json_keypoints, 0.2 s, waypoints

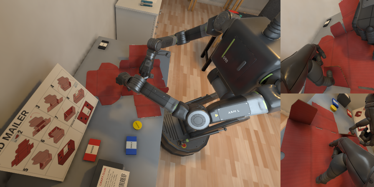R 417 -199 772, 0 -1 -100, 53 85 -1, 74, tips 15 -14 122, 15 108 123, 6 44 74, -10 40 66, -21 39 59. L 576 -127 812, 7 -17 -98, -38 90 -18, 26, tips 17 -18 106, 16 -75 108, 6 -43 75, -10 -40 66, -21 -39 60. Base. Camera 651 392 1503, -19 -53 -83, -98 19 10
{"right": {"points": [416.5, -198.4, 891.8, 391.4, -239.2, 772.0, 441.8, -159.3, 771.5], "thumb": [15.0, -13.7, 121.6], "index": [15.2, 107.7, 122.8], "middle": [6.5, 43.8, 74.0], "ring": [-10.2, 40.0, 65.9], "little": [-21.2, 39.5, 59.2]}, "left": {"points": [567.3, -106.4, 929.5, 566.9, -106.0, 807.3, 584.5, -147.5, 815.7], "thumb": [16.9, -18.4, 106.2], "index": [16.5, -75.0, 107.7], "middle": [6.4, -43.4, 74.6], "ring": [-9.9, -40.2, 66.3], "little": [-21.1, -39.0, 59.7]}, "base": [0.0, 0.0, 0.000]}

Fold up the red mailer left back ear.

{"right": {"points": [414.9, -199.7, 880.5, 394.0, -233.1, 760.4, 435.9, -166.0, 760.5], "thumb": [14.4, -8.0, 123.2], "index": [16.7, 109.6, 121.8], "middle": [6.5, 43.9, 74.1], "ring": [-10.3, 39.9, 66.0], "little": [-21.0, 39.5, 58.4]}, "left": {"points": [568.4, -143.5, 899.5, 566.5, -138.0, 777.5, 584.1, -179.7, 783.9], "thumb": [16.4, -18.0, 106.8], "index": [16.6, -75.8, 107.6], "middle": [6.3, -44.1, 74.7], "ring": [-10.0, -40.9, 65.9], "little": [-21.5, -39.0, 59.6]}}
